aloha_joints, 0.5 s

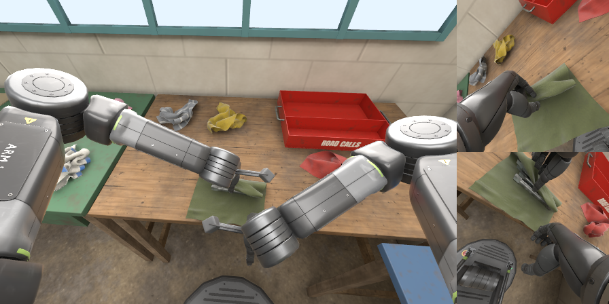R joints 87 19 -112 137 -126 91 -50, 239 -42 844, -31 4 -95, 94 -12 -31, 60, tips 15 9 125, 21 84 125, 4 84 126, -13 85 122, -27 87 109. L joints 98 19 -117 116 50 -69 104, 409 17 857, -11 1 -99, -99 10 11, 3, tips 15 -33 124, 16 -60 125, 6 -43 74, -10 -41 64, -22 -39 59. Torso joints 289. Base. Head 4 46. Camera 93 6 1378, 66 5 -75, 7 -100 0
[1.715, 0.340, -2.040, 2.019, 0.880, -1.204, 1.811, 0.03, 0.015, -0.033, 0.124, 0.016, -0.060, 0.125, 0.006, -0.043, 0.074, -0.010, -0.041, 0.064, -0.022, -0.039, 0.059, 1.519, 0.329, -1.954, 2.400, -2.200, 1.580, -0.866, 0.62, 0.015, 0.009, 0.125, 0.021, 0.084, 0.125, 0.004, 0.084, 0.126, -0.013, 0.085, 0.122, -0.027, 0.087, 0.109, 0.289, 0.000, 0.000, 0.000, 0.070, 0.804]

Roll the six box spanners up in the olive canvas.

[1.760, 0.346, -2.028, 2.010, 0.946, -1.187, 1.773, 0.12, 0.015, -0.028, 0.124, 0.015, -0.065, 0.125, 0.006, -0.043, 0.074, -0.010, -0.040, 0.065, -0.021, -0.039, 0.059, 1.522, 0.329, -1.951, 2.402, -2.196, 1.582, -0.865, 0.63, 0.015, 0.009, 0.125, 0.021, 0.084, 0.125, 0.004, 0.084, 0.125, -0.013, 0.085, 0.122, -0.027, 0.087, 0.109, 0.288, 0.000, 0.000, 0.000, 0.072, 0.804]
